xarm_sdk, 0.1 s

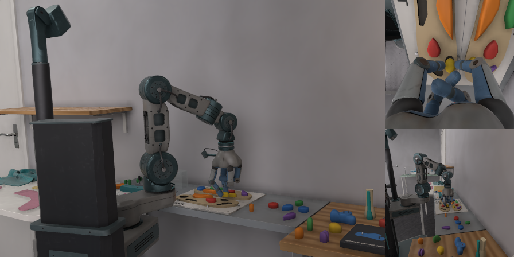R 365 -291 48, 0 0 -100, 50 -87 0, 0, tips 0 -27 158, 28 0 159, 0 -23 98, 16 0 129. Base. Camera -1169 -703 464, 94 33 -11, 33 -94 -5
arm.set_servo_cartesian([365.0, -291.2, 47.7, -180.0, 0.0, 29.8])
arm.set_gripper_position(0)
arm.move_thumb(0.0, -26.6, 157.6)
arm.move_index(28.4, 0.0, 158.9)
arm.move_middle(0.0, -23.5, 97.5)
arm.move_ring(16.2, 0.0, 128.7)
base.move(0.0, 0.0, 0.0)

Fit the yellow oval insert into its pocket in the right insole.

arm.set_servo_cartesian([365.0, -291.2, 43.7, -179.9, 0.0, 29.8])
arm.move_thumb(0.0, -24.6, 156.7)
arm.move_index(24.9, 0.0, 157.6)
arm.move_middle(0.0, -23.3, 98.6)
arm.move_ring(17.2, 0.0, 127.6)
